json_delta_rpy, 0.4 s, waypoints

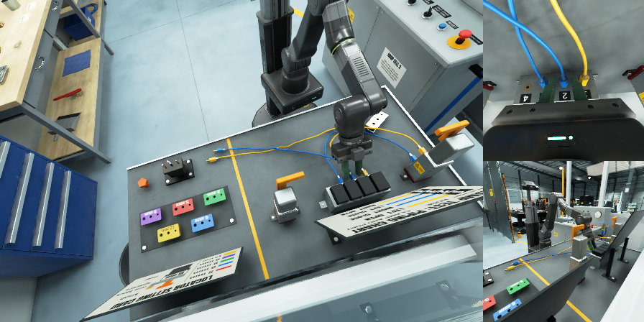R 706 -162 47, 54 -9 -84, 16 99 0, 31. Base. Camera 875 -513 789, -47 4 -88, 40 90 -17

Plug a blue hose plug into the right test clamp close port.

{"arm": {"position": {"x": -45.3, "y": -9.1, "z": 41.4}, "rotation": {"roll": 0.0, "pitch": 0.2, "yaw": -3.9}}, "base": {"forward": -0.1, "left": 0.0, "turn_left": 0.0}}
